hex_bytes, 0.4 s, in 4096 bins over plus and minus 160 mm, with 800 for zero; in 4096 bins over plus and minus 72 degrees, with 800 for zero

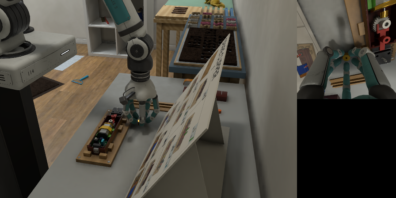R -27 541 815, 0 100 0, -12 0 99, 29, tips 0 -23 147, 21 -7 147, 13 18 147, -13 18 147, -22 -7 146. Base. Camera 1364, 0 50 87, 100 0 0

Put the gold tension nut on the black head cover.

7FA80183F800800800D2D80081B7FF7EE80C8027ED7F28018147E47F9814806800800800800
